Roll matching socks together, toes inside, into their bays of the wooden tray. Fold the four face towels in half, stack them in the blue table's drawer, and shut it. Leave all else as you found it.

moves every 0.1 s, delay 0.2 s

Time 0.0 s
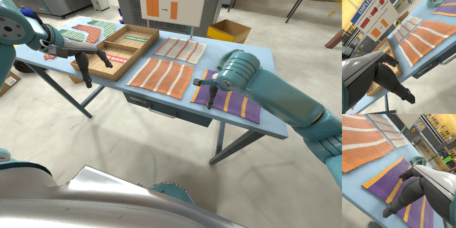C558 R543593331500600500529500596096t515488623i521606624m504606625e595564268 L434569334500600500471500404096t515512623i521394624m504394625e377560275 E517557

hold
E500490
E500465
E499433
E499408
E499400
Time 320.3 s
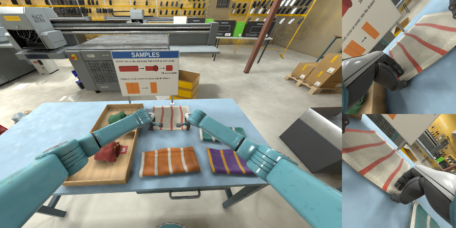C543 R526639371500600509499491600020t515528625i521563626m504563625e574588287 L470639370500600508501508400021t515474625i521439626m504438625e422584287 E500542

R501503503504500500500t500507500i500494500m500495500 L500504503503500500500t500493499i500507499m500505500
R501503503504500500500t500507500i500493500m500494500 L499504503504500500500t500493499i500507499m500505500
R501504503505500499500t500508499i500493499m500494499 L499503503505500500500m500505500
R501504503505500499500t500509499i500492499m500494500 L499504503506500500500t500498500i500506499m500505500
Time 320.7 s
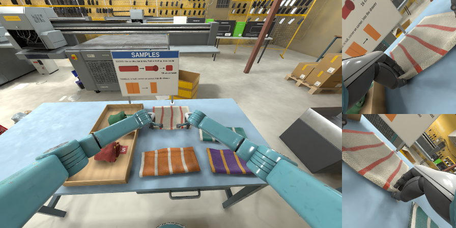C543 R525639372499599513499487599010t515533625i521558626m504558626e574589286 L470639371500599512501512401011t515470625i521444626m504443625e422584287 E500542

R501503501503500500500t500510499i500491498m500494500 L499504502i499502499m500506500
Rt500504499m500494500 Lm500506499
R501504501t501511496i499492497m500496497 Lt500495499i499504499m500502499
Rt502526490i497483493m501490495 L499504500t502481495i499513496m500505497
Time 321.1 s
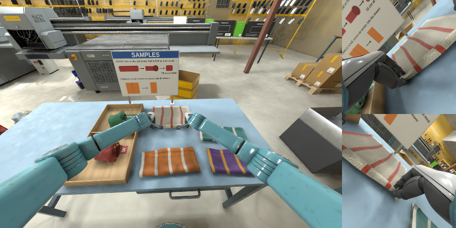C543 R525639373499598519499481598003t515536626i522554627m504553627e575590285 L470639373500598519501519402009t515471625i522446626m504447626e421586286 E500542

Rt504539482i496476488m501487492 Lt503468488i498521491m501509494
Rt506543478i497474486m502486492 Lt505460481i497527486m501513492
Li497525487m501512493
L499503500
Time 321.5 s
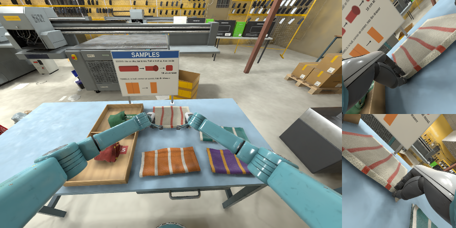C543 R525639373499598519499481598000t513536626i519551626m503551626e575590285 L470639372500598519501519402001t517466625i521449626m504450625e421586286 E500542

Rt505541479i496473486m503489494
hold
Lt503464483i497526487
hold
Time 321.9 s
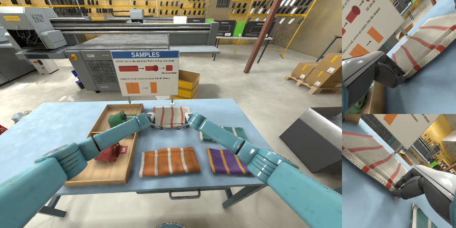C543 R525639373499598519499481598000t515538625i522552626m504549625e575590285 L470639372500598519501519402000t517465624i521449626m507451625e421586285 E500542

Lm498512494
R500503499 L499502500t503464482i497526486
R500500495 L499500495t503463482
R500497489 L499497489m499512493
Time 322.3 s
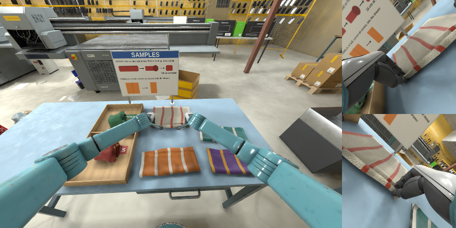C543 R526639373499598519499481598000t516538626i522552626m507550625e575590285 L470639372500598519501519402000t517465624i521449626m506451625e421586285 E500542

R501493483 L499492483
R501490478499501499500 L499489479499500501500
R500489476 L500489476
R500490476499500500500 L500491476
